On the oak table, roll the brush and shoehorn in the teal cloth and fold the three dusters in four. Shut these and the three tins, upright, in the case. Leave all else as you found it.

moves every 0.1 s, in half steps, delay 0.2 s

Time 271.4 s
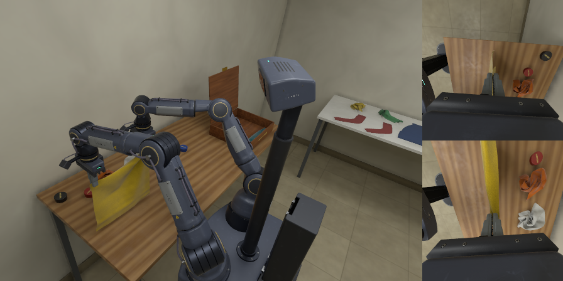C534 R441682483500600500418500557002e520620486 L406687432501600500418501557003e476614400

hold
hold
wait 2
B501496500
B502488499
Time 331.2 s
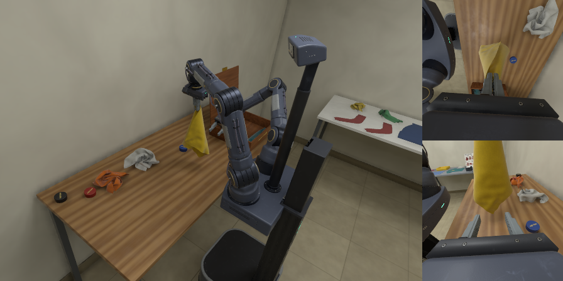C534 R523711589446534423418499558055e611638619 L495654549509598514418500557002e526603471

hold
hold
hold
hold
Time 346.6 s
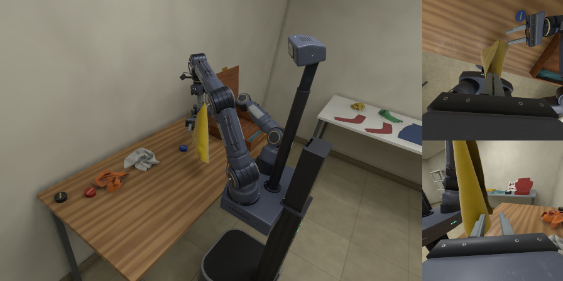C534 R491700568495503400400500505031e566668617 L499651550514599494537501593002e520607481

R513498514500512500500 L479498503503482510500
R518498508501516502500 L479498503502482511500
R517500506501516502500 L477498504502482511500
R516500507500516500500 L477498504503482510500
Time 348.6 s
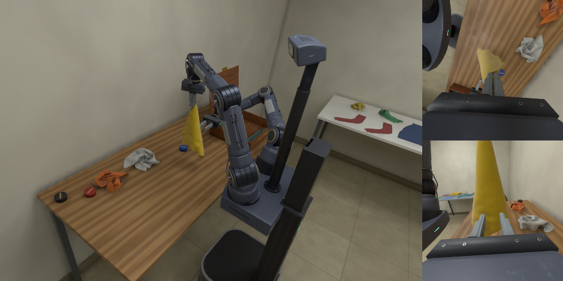C534 R504701582447503415415500553031e600655626 L488651552500600500401500516002e526605485

R505498493500512500500e512490497 L501500497501400502500
R505498493500510500500 L502498496501400502500
R504498491500510500500 L502498496500400500500
R505498493500510500500 L501498497502398499500
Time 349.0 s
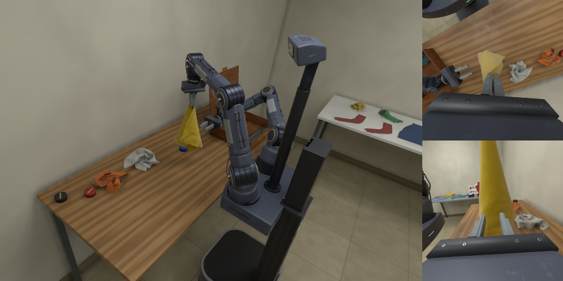C534 R505701581441503420420500559031e604654626 L488651552500600500415500447002e529605486

R505498493500512500500 L501500497500396500500
R505498493501512502500 L501500497500400500500
R505496493500510500500 L501498497500402500500e519500517
R505498493502510499500 L501498497500406500500
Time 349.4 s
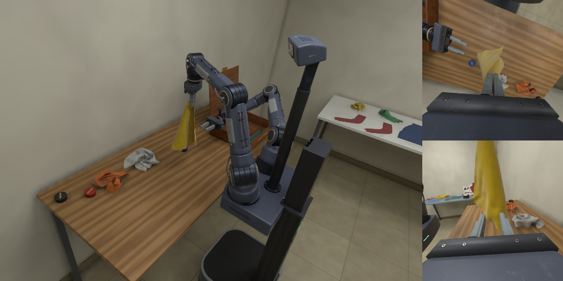C534 R506701580435503424424500565031e607652626 L488651552500600500473500404002e532604488

R505498493502510499500 L502498496500406500500
R505498493500510500500 L501500495500410500500
R505498493500512500500 L500498496501416502500
R505498493500512500500 L501498497501418502500
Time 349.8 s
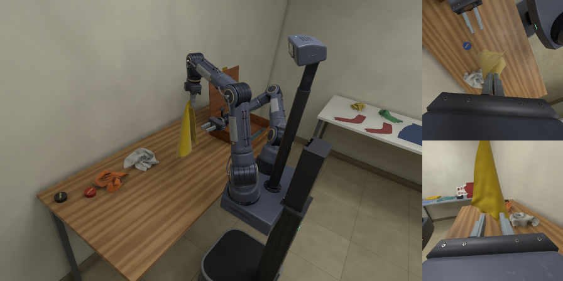C534 R507700578428504430430500572031e612652626 L488651552500600500551500414002e537604492

R505496493501510502500 L501498497502422499500
R506498494500510500500 L501500497502428499500
R505498493500512500500 L501500497500432500500
R505498493500512500500 L502498496500438500500
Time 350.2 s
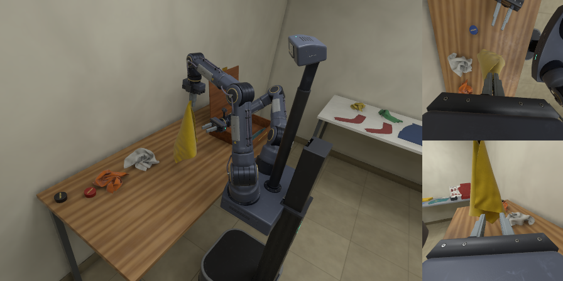C534 R508700577423503437437499577031e616653626 L488651552500600500590500457002e539604494

R505498493500510500500 L502498496500442500500
R505498493500510500500 L500500496500448500500e512506516
R505498493500510500500 L501500497500456500500
L501498497500474500500
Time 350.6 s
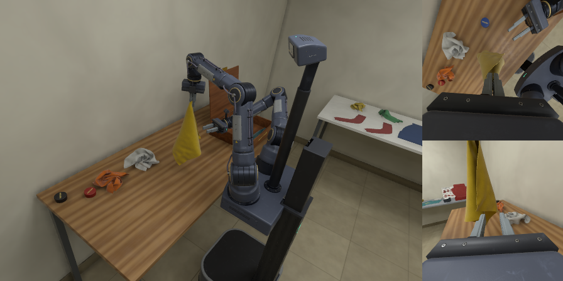C534 R508700577418504443443500582031e620655627 L488651552500600500600500496002e541605495

R502498496 L501498497500490500500
hold
hold
hold
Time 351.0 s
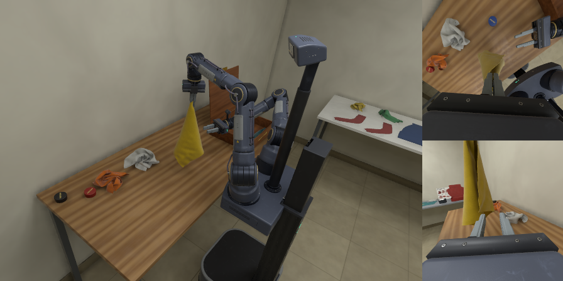C534 R509700576416503446446500584031e622657627 L488651552500600500599500517002e543605497

hold
hold
hold
hold
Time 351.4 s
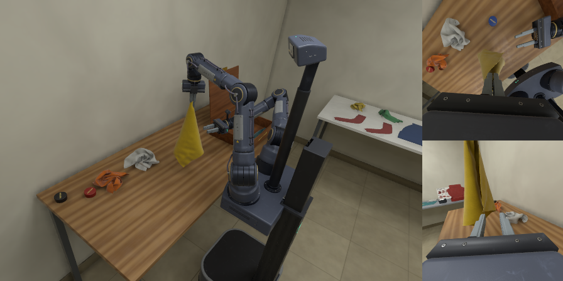C534 R509700576416503446446500584031e622657627 L488651552500600500599500517002e543605497

hold
hold
hold
hold
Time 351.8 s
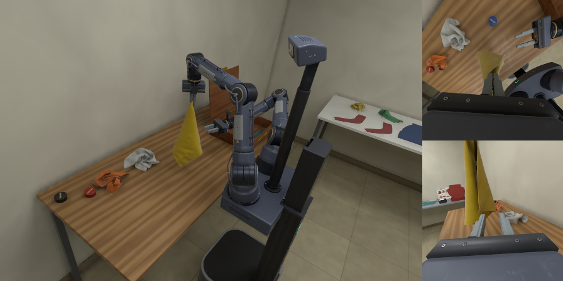C534 R509700576416503446446500584031e622657627 L488651552500600500599500517002e543605497

hold
hold
hold
hold
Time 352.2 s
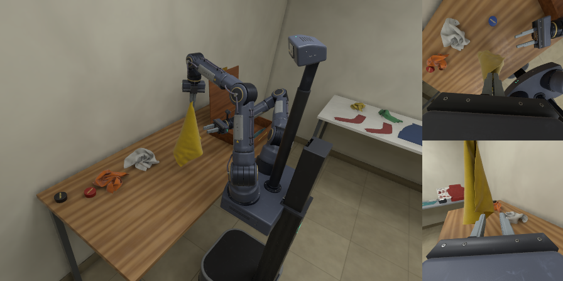C534 R509700576416503446446500584031e622657627 L488651552500600500599500517002e543605497

hold
hold
hold
hold
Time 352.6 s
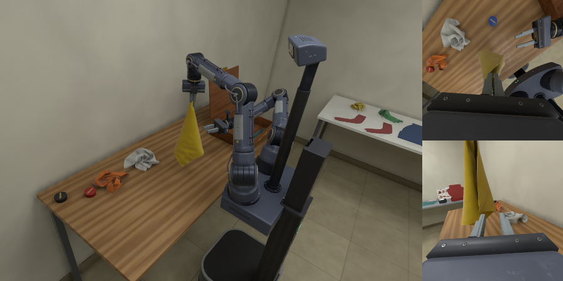C534 R509700576416503446446500584031e622657627 L488651552500600500599500517002e543605497

hold
hold
hold
hold
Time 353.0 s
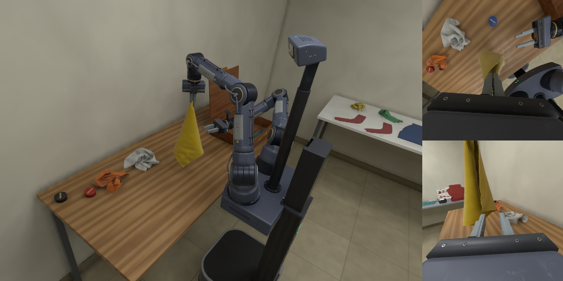C534 R509700576416503446446500584031e622657627 L488651552500600500599500517002e543605497

hold
hold
hold
hold
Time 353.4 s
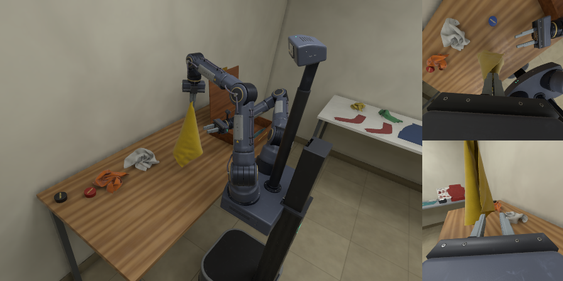C534 R509700576416503446446500584031e622657627 L488651552500600500599500517002e543605497

hold
hold
hold
hold
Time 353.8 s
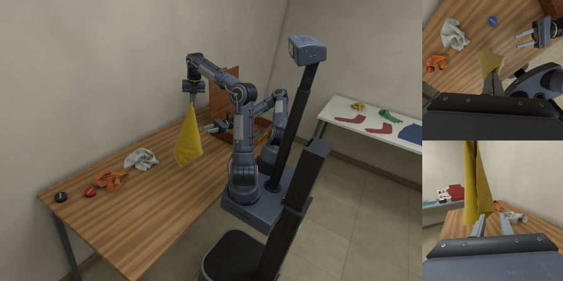C534 R509700576416503446446500584031e622657627 L488651552500600500599500517002e543605497

hold
hold
hold
hold
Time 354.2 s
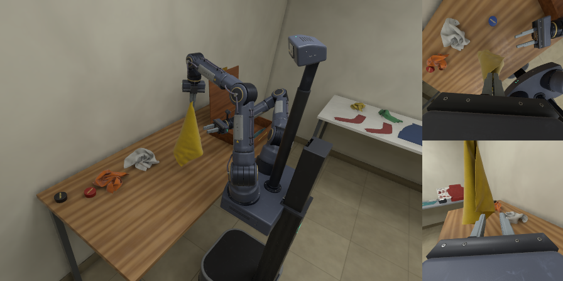C534 R509700576416503446446500584031e622657627 L488651552500600500599500517002e543605497

hold
hold
hold
hold
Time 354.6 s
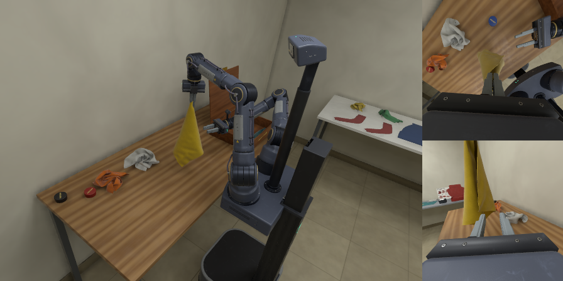C534 R509700576416503446446500584031e622657627 L488651552500600500599500517002e543605497

hold
hold
hold
hold
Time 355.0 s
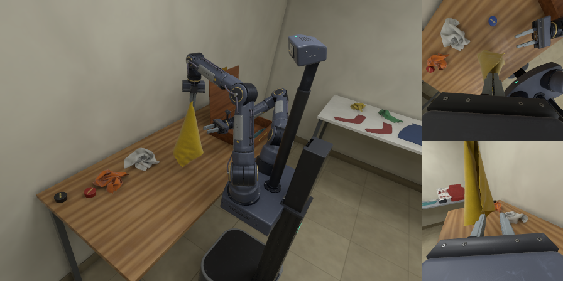C534 R509700576416503446446500584031e622657627 L488651552500600500599500517002e543605497

hold
hold
hold
hold
hold
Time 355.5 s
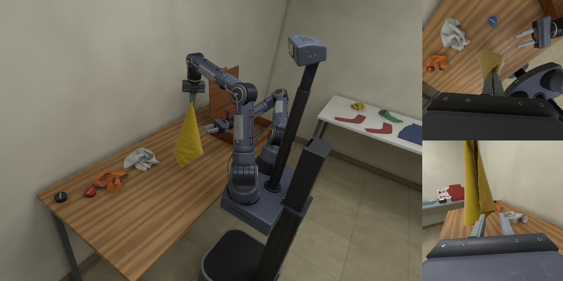C534 R509700576416503446446500584031e622657627 L488651552500600500599500517002e543605497

hold
hold
hold
hold
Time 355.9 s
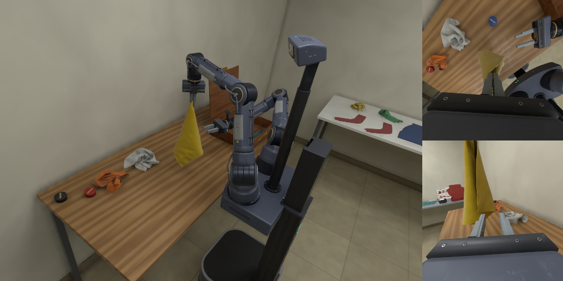C534 R509700576416503446446500584031e622657627 L488651552500600500599500517002e543605497

hold
hold
hold
hold
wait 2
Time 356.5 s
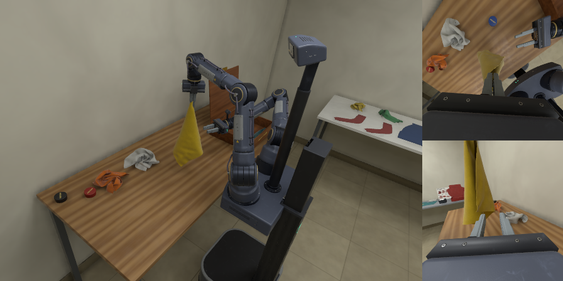C534 R509700576416503446446500584031e622657627 L488651552500600500599500517002e543605497

hold
hold
hold
hold
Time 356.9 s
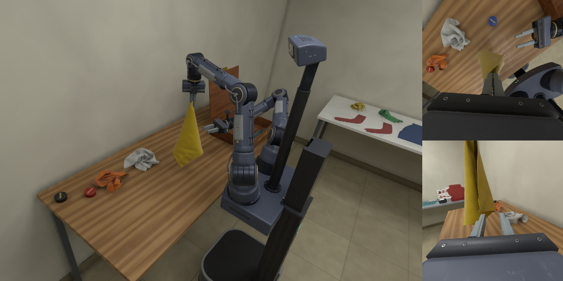C534 R509700576416503446446500584031e622657627 L488651552500600500599500517002e543605497

hold
hold
hold
R495500484500504500500
R491502473
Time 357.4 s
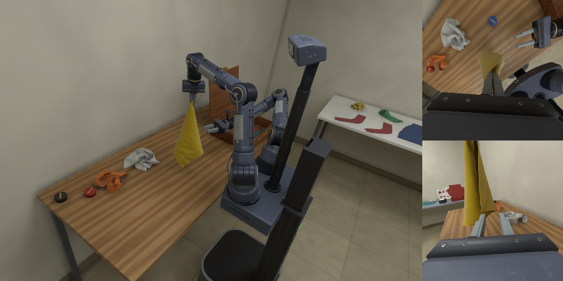C534 R509700576416503446446500584031e622657627 L488651552500600500599500517002e543605497

R488502468500504500500e502558515
R488502468500506500500e510584517
R488500468500506500500e514608515
R490500467500506500500e514634508
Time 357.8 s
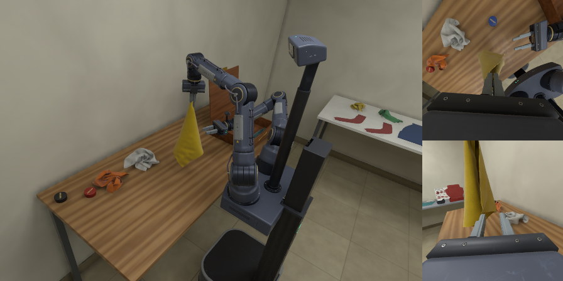C534 R507701571414503449449500586031e623669630 L488651552500600500599500517002e543605497

R490502467
R488502468501504502500
R480500474503504501500e478622478
R475500480e467566487
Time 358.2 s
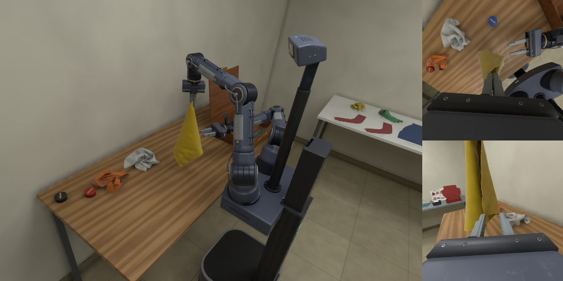C534 R505701565413503452452500587031e624691631 L488651552500600500599500517002e543605497

R470500480e460528495
R470500480e459522496
R470500480e459518496
R472500484e463514496
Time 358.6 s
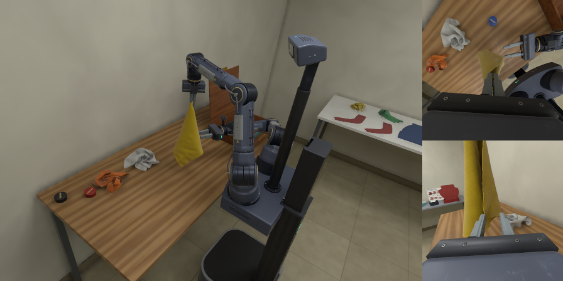C534 R499702561412503453453499588031e616710627 L488651552500600500599500517002e543605497

R483498487e476506498
hold
hold
hold
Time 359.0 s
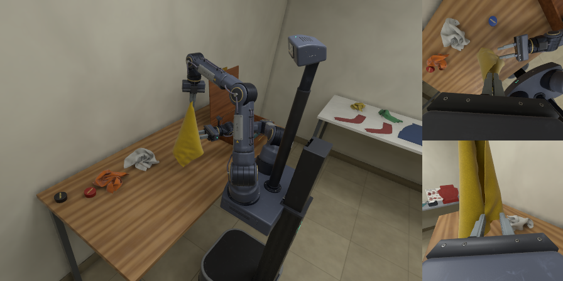C534 R494702558412503453453499588031e611712627 L488651552500600500599500517002e543605497

hold
hold
hold
hold
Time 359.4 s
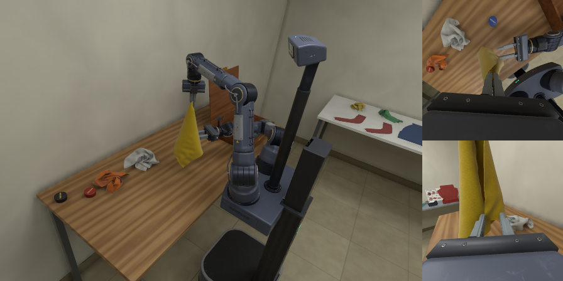C534 R494702558412503453453499588031e611712627 L488651552500600500599500517002e543605497

hold
hold
hold
hold
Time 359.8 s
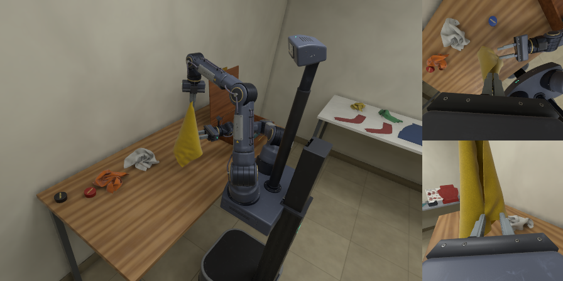C534 R494702558412503453453499588031e611712627 L488651552500600500599500517002e543605497

hold
hold
hold
hold
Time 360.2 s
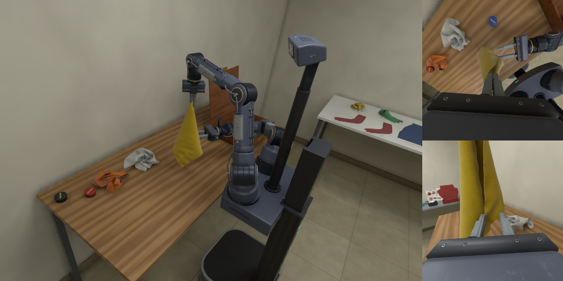C534 R494702558412503453453499588031e611712627 L488651552500600500599500517002e543605497

hold
hold
hold
hold
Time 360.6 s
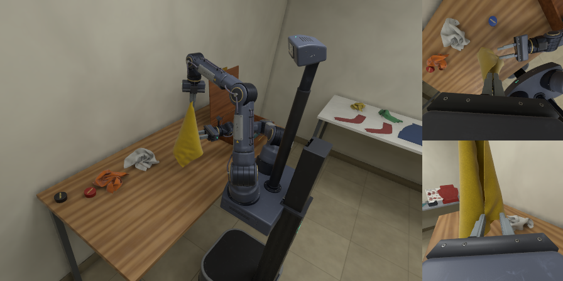C534 R494702558412503453453499588031e611712627 L488651552500600500599500517002e543605497

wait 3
R510498501500498500500
R521498504499496498500
R526498506500494500500
R525498504500494500500
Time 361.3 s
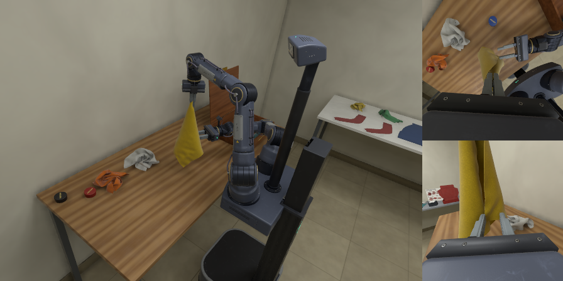C534 R494702558412504453453499588031e612711627 L488651552500600500599500517002e543605497

R525498504500494500500
R527498503500494500500
R527498503500494500500
R524498502500494500500e519450505
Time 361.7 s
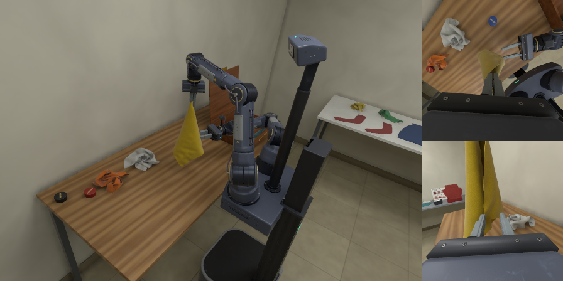C534 R501702560414504449449500586031e619696631 L488651552500600500599500517002e543605497

R514500501e507472500
R506500499500498500500e503486501
Re497498499
hold
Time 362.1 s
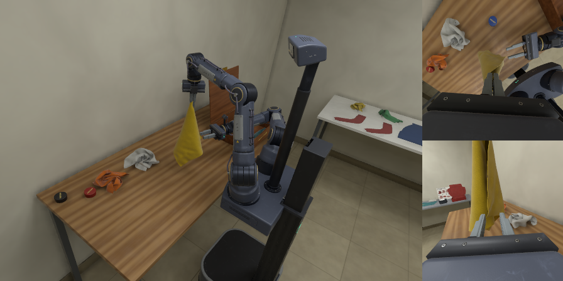C534 R505701561416504446446500584031e621690631 L488651552500600500599500517002e543605497

hold
hold
hold
hold
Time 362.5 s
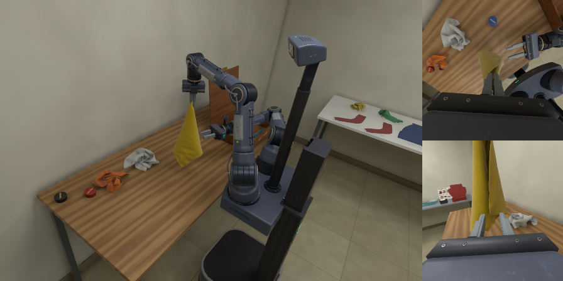C534 R505702561416504446446500584031e621689631 L488651552500600500599500517002e543605497

hold
hold
hold
hold
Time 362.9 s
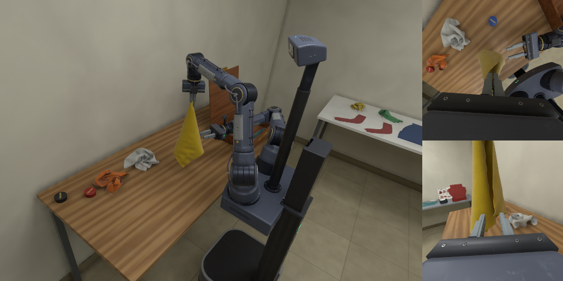C534 R505702561416504446446500584031e621689631 L488651552500600500599500517002e543605497

hold
hold
hold
hold
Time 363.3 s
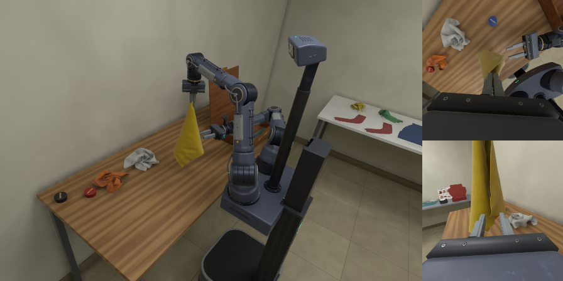C534 R505702561416504446446500584031e621689631 L488651552500600500599500517002e543605497

hold
hold
hold
hold
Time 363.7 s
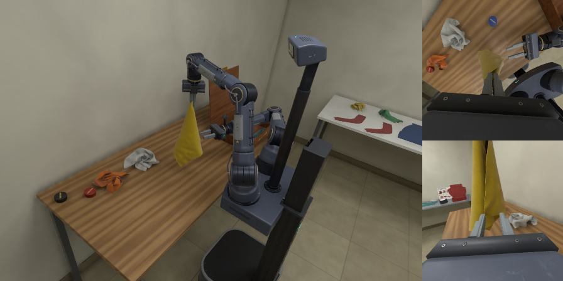C534 R505702561416504446446500584031e621689631 L488651552500600500599500517002e543605497

hold
hold
hold
hold
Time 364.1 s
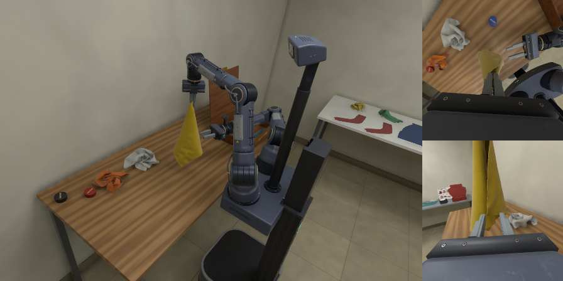C534 R505702561416504446446500584031e621689631 L488651552500600500599500517002e543605497

hold
hold
hold
hold
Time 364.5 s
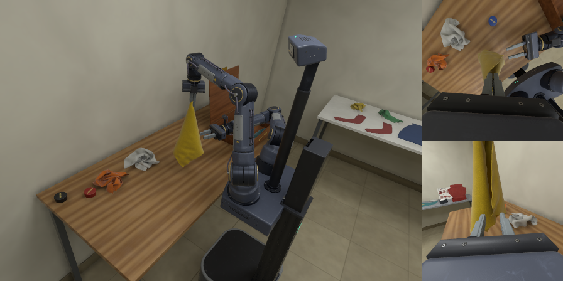C534 R505702561416504446446500584031e621689631 L488651552500600500599500517002e543605497

hold
hold
hold
hold
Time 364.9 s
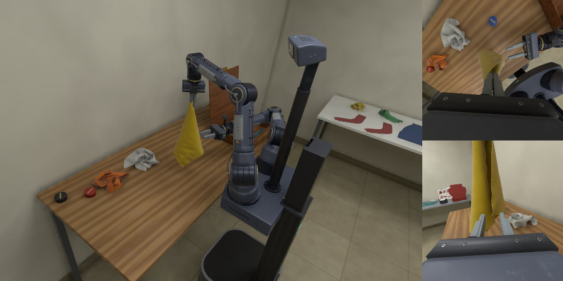C534 R505702561416504446446500584031e621689631 L488651552500600500599500517002e543605497

hold
hold
hold
hold
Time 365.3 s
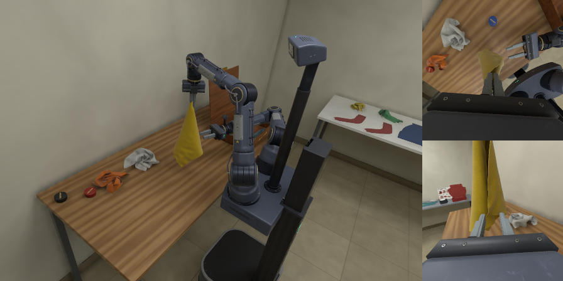C534 R505702561416504446446500584031e621689631 L488651552500600500599500517002e543605497

hold
hold
hold
hold
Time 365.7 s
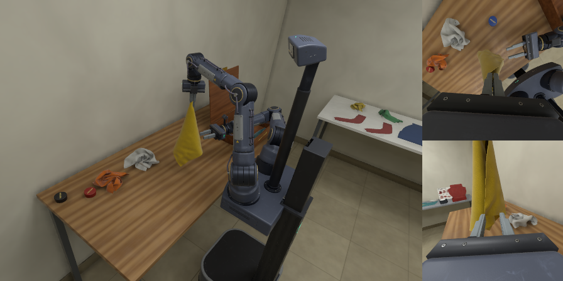C534 R505702561416504446446500584031e621689631 L488651552500600500599500517002e543605497

hold
hold
hold
hold
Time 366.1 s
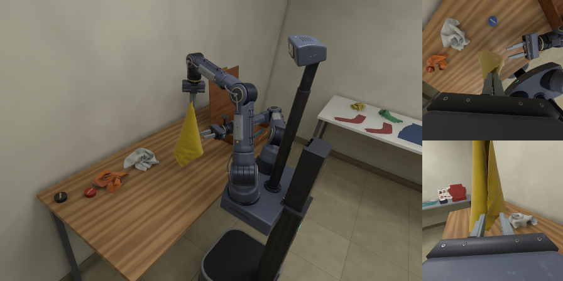C534 R505702561416504446446500584031e621689631 L488651552500600500599500517002e543605497

hold
hold
hold
hold
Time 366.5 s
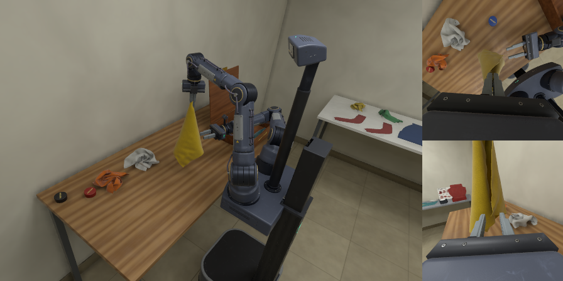C534 R505702561416504446446500584031e621689631 L488651552500600500599500517002e543605497

R500498496500500500509
R495498491500498500500
R489498488
R485498486
R484498484
R482500485
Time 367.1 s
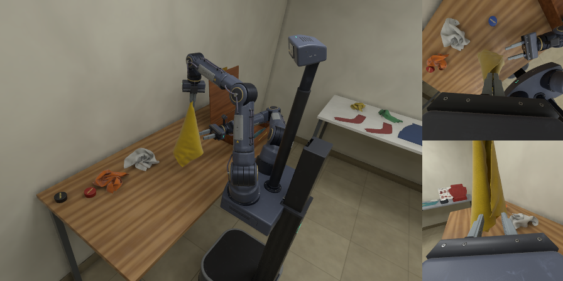C534 R503702560417504445445501584040e619690631 L488651552500600500599500517002e543605497

R482500485
R482498485
R482498485
R481500483
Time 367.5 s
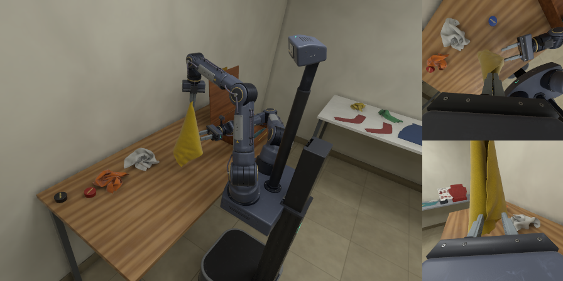C534 R499702557417504445445501583040e614694631 L488651552500600500599500517002e543605497

R484500484
hold
R498498497
hold
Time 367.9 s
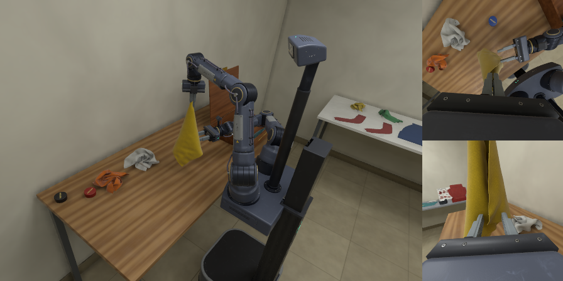C534 R495702555417504445445501583040e609698630 L488651552500600500599500517002e543605497

R501500497
hold
hold
R501498497
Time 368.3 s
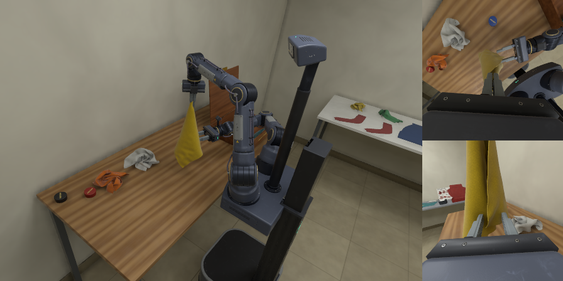C534 R495702555417504445445501584040e609699630 L488651552500600500599500517002e543605497

hold
hold
hold
hold
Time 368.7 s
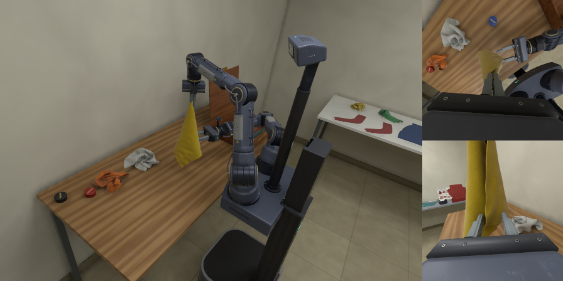C534 R495702554417504445445501584040e609699630 L488651552500600500599500517002e543605497

hold
hold
hold
hold
